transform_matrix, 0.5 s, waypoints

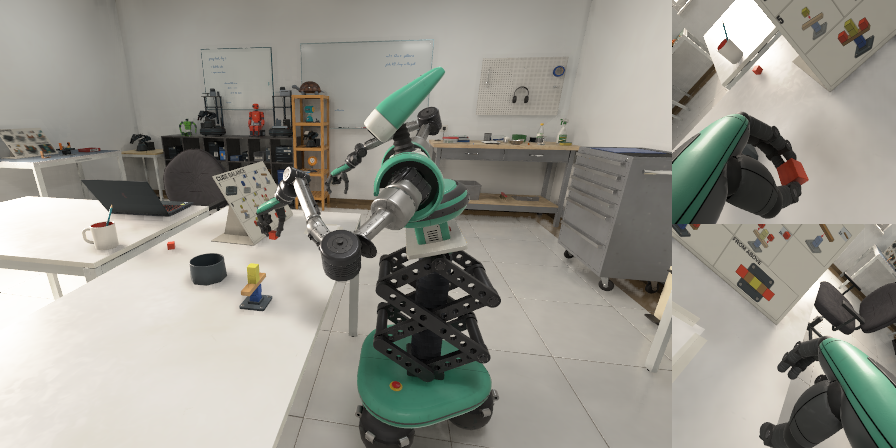R 400 -403 131, 0 -1 -100, 100 0 0, 60, tips 15 9 124, 24 84 125, 6 85 125, -10 40 66, -21 39 59. L 520 163 114, 0 -1 -100, -98 19 0, 20, tips 15 -28 124, 24 -63 125, 6 -62 126, -10 -43 56, -22 -42 51. Base. Camera 126 1159 497, 17 -93 -32, -98 -18 0
right matrix: 0.001 1.000 0.002 0.400 1.000 -0.001 -0.011 -0.403 -0.011 0.002 -1.000 0.131; gripper: 0.060; thumb: 0.015 0.009 0.124; index: 0.024 0.084 0.125; middle: 0.006 0.085 0.125; ring: -0.010 0.040 0.066; little: -0.021 0.039 0.059
left matrix: -0.195 -0.981 0.001 0.520 -0.981 0.195 -0.008 0.163 0.007 -0.002 -1.000 0.114; gripper: 0.020; thumb: 0.015 -0.028 0.124; index: 0.024 -0.063 0.125; middle: 0.006 -0.062 0.126; ring: -0.010 -0.043 0.056; little: -0.022 -0.042 0.051
base: 0.000 0.000 0.000

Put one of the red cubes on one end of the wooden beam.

right matrix: 0.001 1.000 0.002 0.400 1.000 -0.001 -0.012 -0.403 -0.012 0.002 -1.000 0.131; thumb: 0.015 0.010 0.124; little: -0.021 0.039 0.058
left matrix: -0.085 -0.996 -0.013 0.499 -0.996 0.085 -0.007 0.306 0.008 0.013 -1.000 0.103; gripper: 0.005; thumb: 0.016 -0.039 0.121; index: 0.023 -0.057 0.124; middle: 0.006 -0.056 0.124; ring: -0.011 -0.043 0.055
